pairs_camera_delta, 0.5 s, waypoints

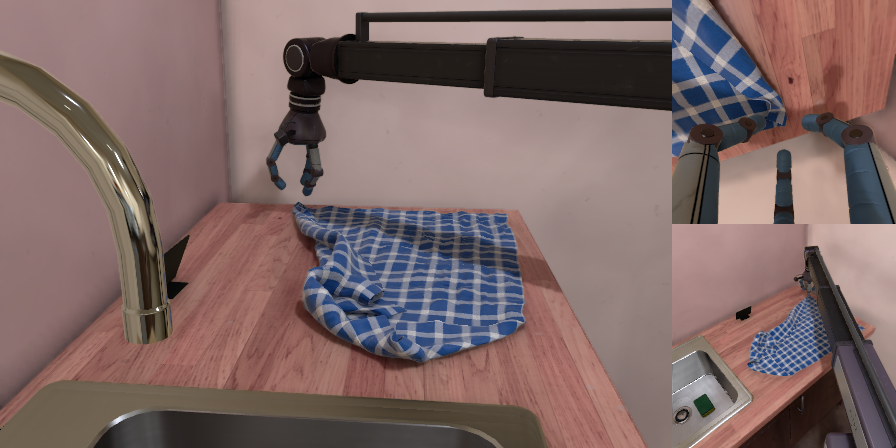R -75 -81 1278, -10 91 41, -60 -39 70, 46, tips 0 -31 146, 27 15 147, -27 16 147. Camera 369, -1 -95 -30

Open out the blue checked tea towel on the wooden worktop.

position x=+0 y=-47 z=-15 rotation rx=-0.3 ry=+0.1 rz=-0.3 grip=+1 thumb thumb_x=+0 thumb_y=+0 thumb_z=+0 index index_x=+0 index_y=+0 index_z=+0 middle middle_x=-1 middle_y=+1 middle_z=+0
